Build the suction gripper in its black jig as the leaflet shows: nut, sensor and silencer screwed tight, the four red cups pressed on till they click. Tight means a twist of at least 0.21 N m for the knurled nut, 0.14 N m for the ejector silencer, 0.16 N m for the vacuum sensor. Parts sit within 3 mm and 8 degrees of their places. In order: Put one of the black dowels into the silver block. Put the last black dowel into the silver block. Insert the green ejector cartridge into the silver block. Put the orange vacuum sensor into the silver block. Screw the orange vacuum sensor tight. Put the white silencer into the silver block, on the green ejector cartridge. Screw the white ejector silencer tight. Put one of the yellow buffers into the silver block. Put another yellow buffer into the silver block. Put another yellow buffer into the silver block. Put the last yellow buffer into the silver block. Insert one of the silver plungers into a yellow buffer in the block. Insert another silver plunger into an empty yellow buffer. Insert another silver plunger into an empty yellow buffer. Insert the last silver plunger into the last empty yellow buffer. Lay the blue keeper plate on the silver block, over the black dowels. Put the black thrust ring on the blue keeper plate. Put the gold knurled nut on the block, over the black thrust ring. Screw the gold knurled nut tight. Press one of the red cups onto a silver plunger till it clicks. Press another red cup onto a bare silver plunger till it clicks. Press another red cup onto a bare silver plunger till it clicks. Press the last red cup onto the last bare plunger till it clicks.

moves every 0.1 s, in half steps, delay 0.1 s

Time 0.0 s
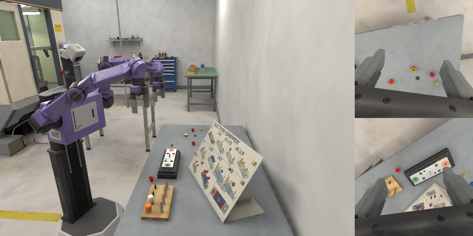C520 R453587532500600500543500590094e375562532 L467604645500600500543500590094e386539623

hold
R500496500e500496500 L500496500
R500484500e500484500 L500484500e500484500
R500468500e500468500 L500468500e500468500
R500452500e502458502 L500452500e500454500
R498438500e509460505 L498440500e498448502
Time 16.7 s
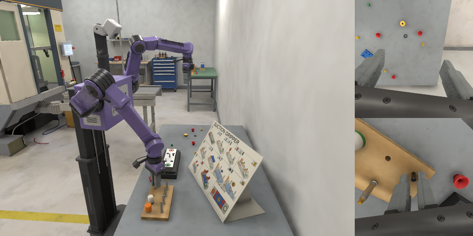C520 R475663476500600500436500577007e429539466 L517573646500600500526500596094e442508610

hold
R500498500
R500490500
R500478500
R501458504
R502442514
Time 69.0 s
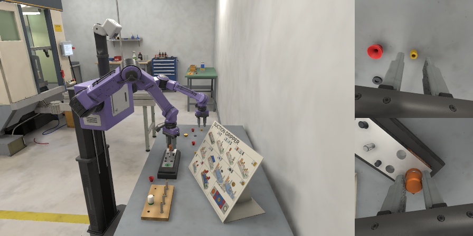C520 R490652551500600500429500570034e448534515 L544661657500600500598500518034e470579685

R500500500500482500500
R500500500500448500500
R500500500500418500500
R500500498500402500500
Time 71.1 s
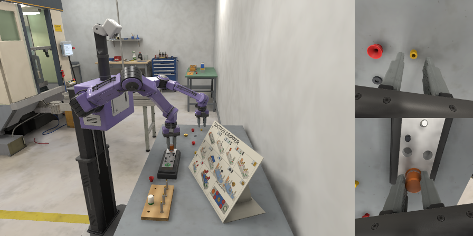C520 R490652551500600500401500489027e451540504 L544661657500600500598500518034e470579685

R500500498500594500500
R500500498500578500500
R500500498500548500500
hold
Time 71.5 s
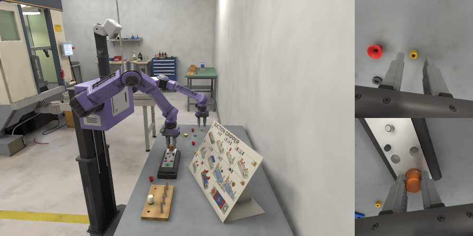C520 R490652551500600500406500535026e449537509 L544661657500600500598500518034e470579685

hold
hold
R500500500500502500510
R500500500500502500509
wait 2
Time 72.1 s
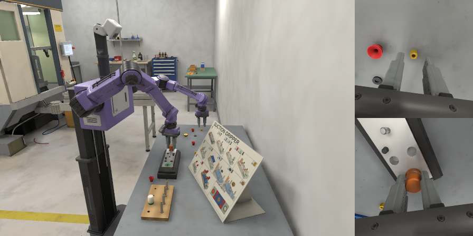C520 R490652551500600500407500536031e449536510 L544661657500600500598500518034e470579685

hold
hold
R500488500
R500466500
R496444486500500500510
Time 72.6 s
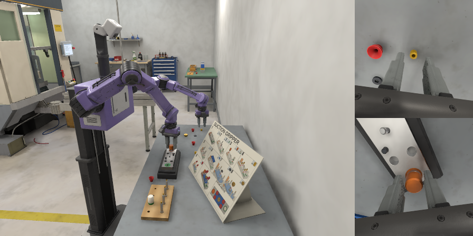C520 R490651551500600500407500537035e449535509 L544661657500600500598500518034e470579685

R492432463500498500500
R485444427500494500500e461462431
R481470398500492500500e463476415
R477496376498490502500
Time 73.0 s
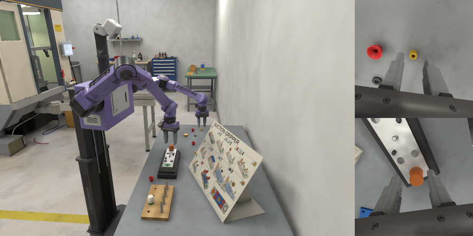C520 R489641543501600500406500535045e442529499 L544661657500600500598500518034e470579685

R476510368498490502500
R476514368498490500500
R474512370500490500500
R474510370500490500500e448510413
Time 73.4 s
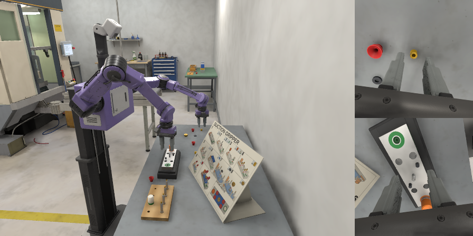C520 R485642520500600500404500529045e435528484 L544661657500600500598500518034e470579685

R474512368500490500500e444516413
R476512366498490500500e441520418
R476512368498492500500e440522424
R476512368498492500500
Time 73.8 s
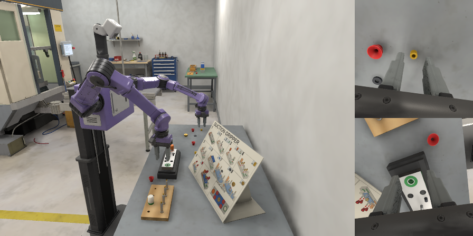C520 R480644497500600501403500523045e424532468 L544661657500600500598500518034e470579685

R474512368498490500500
R474512368498490500500
R476512368498490500500e437536445
R476512370498490500500e440540450
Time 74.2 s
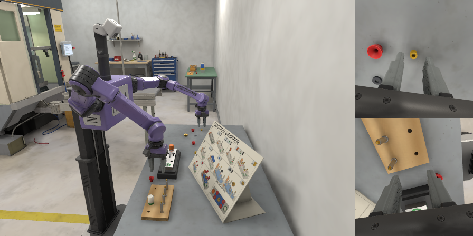C520 R476646474500600501402500518045e413537457 L544661657500600500598500518034e470579685

R479514374498492500500e445542456
R480520396498494500500
R487526427498496500500
R494526460
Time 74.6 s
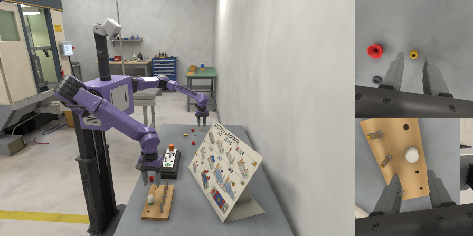C520 R472649453500600501401500513045e405544450 L544661657500600500598500518034e470579685

hold
R501506496
R500500500
R498500500500500500500
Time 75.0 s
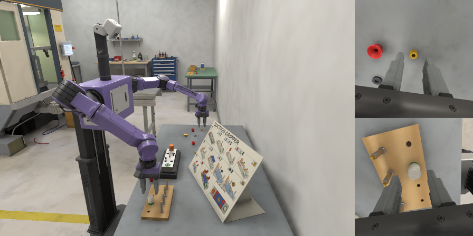C520 R472652450500600500401500512045e405545450 L544661657500600500598500518034e470579685

hold
R500508500
R500520502
R500532502
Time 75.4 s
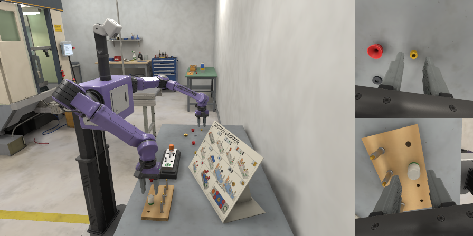C520 R471653450500600500401500512045e406546450 L544661657500600500598500518034e470579685

R500538500
R500540500
R500538500
R500528500
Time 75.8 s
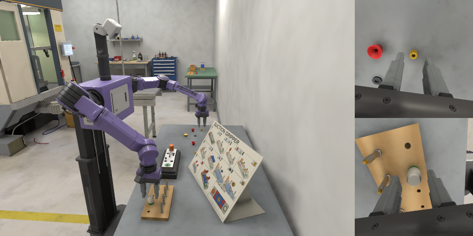C520 R472659450500600500401500512045e410549450 L544661657500600500598500518034e470579685

hold
hold
hold
R500500500500500500467
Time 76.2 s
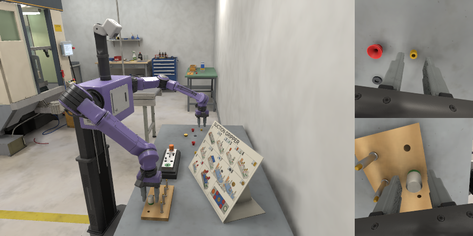C520 R472662450500600500401500512045e410549450 L544661657500600500598500518034e470579685

hold
hold
hold
R500496500
R500488500
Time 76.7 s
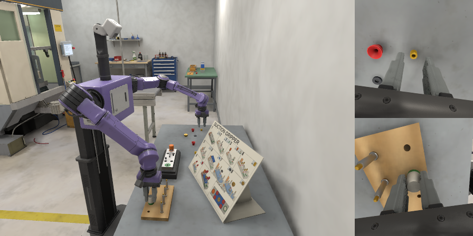C520 R472662450500600500401500512024e411549450 L544661657500600500598500518034e470579685

R501474504500498500500
R502458514500496500500
R507450531500492500500e487476506
R515448556500486500500e498472512
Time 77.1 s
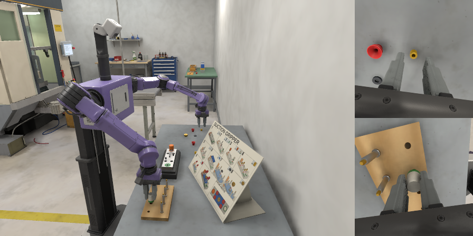C520 R472657452500600500401500511024e408546450 L544661657500600500598500518034e470579685

R520458582500478500500e515472518
R526468603500472500500e534472527
R530478617500468502500e549476533
R531482623502468502500
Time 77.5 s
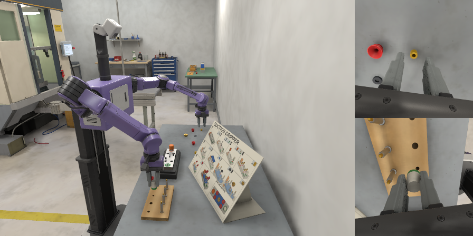C520 R476650466500600499400500497024e413541455 L544661657500600500598500518034e470579685

R531482625502468500500
R531482623502468500500
R530484621502468500500
R530486619502468500500e558492548
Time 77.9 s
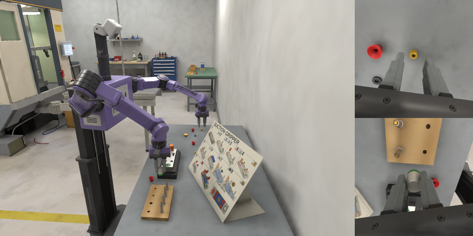C520 R481647488500600500403499477024e424537463 L544661657500600500598500518034e470579685

R529492609502470498500e553498545
R522500592502476498500e546504540
R516508566502482500500e537508531
R510512539e525510518
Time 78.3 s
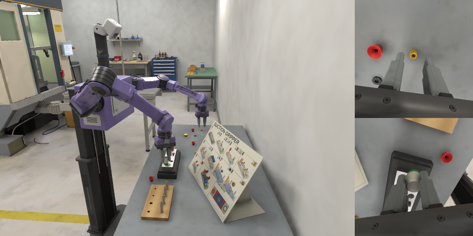C520 R486646506500600500408500461024e433537471 L544661657500600500598500518034e470579685

R507510517500494500500e516508510
hold
R500502500
hold
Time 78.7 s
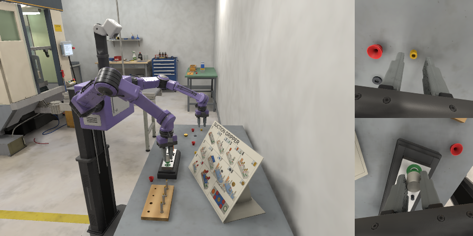C520 R487647510500600500410500457024e435538472 L544661657500600500598500518034e470579685

hold
R500508500
R498514500
R498520500
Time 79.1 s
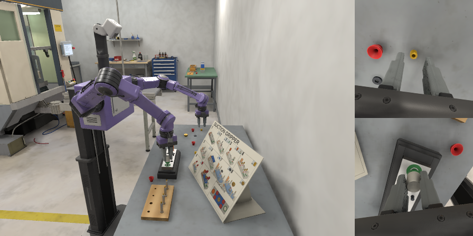C520 R487648510500600500410500457024e435539472 L544661657500600500598500518034e470579685

R498518498
hold
R500504500
hold
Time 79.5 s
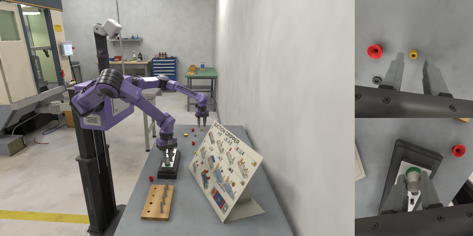C520 R487650510500600500410500457024e436540473 L544661657500600500598500518034e470579685

hold
R500502500500546500500
R500502500500592500500
R500502500500628500500e511464549
R500502500500634500500
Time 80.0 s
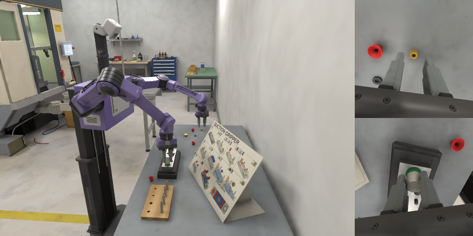C520 R487650510500600500401500489024e437536478 L544661657500600500598500518034e470579685

R500502500500634500500
R500502500500634500500
R500502500500634500500
R500502500500634500500
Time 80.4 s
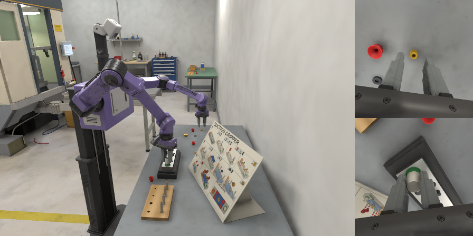C520 R487651510500600500425500566024e439530489 L544661657500600500598500518034e470579685

R500502500500634500500e507480562
R500502500500634500500
R500502500500634500500
R500502500500634500500
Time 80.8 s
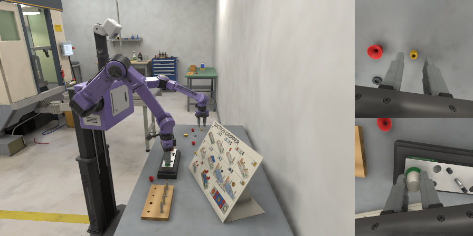C520 R487651510500600500497500600024e440526500 L544661657500600500598500518034e470579685

R500502500500634500500
R500502500500634500500
R500502500500634500500
R500502500500626500500
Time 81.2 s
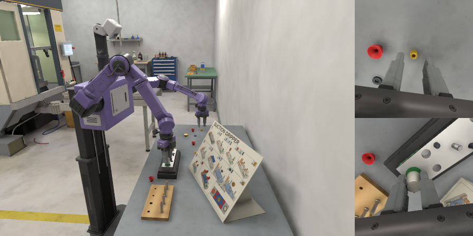C520 R487651510500600500572500570024e441525511 L544661657500600500598500518034e470579685

R500502500500588500500
hold
hold
hold
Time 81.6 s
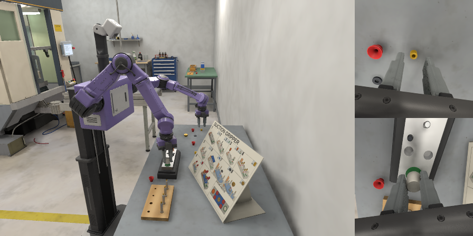C520 R487651510500600500596500527024e441525516 L544661657500600500598500518034e470579685

R500500500500500500510
R500500500500500500507
hold
hold
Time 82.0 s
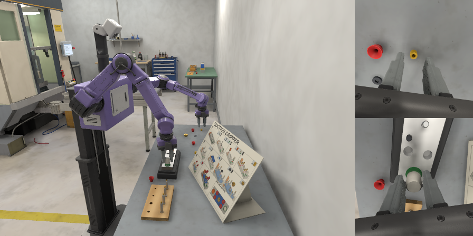C520 R487651510500600500596500527031e441525516 L544661657500600500598500518034e470579685

R500500500500492500500
R500500500500456500500
R500500500500414500500
R500500498500384500500e497502442
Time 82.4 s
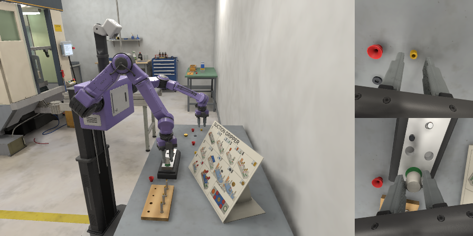C520 R487651510500600500588500548031e441525513 L544661657500600500598500518034e470579685

R498500498500374500500
R498500498500372500500
R500500500500372500500
R500500500500374500500
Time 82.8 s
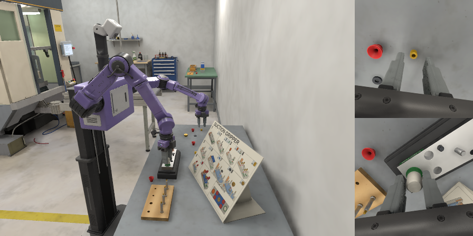C520 R486651510500600500528500596031e440526502 L544661657500600500598500518034e470579685

R500500500500374500500
R500500500500374500500
R500500500500372500500
R500500500500374500500
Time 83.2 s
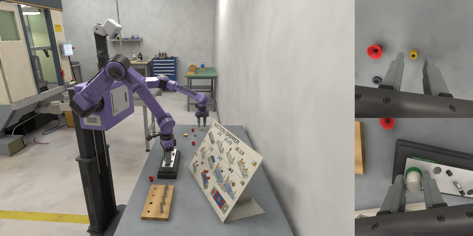C520 R487651510500600500452500588031e439529492 L544661657500600500598500518034e470579685

R500500500500374500500e492528434
R500500500500374500500
R500500500500374500500
R500500500500374500500
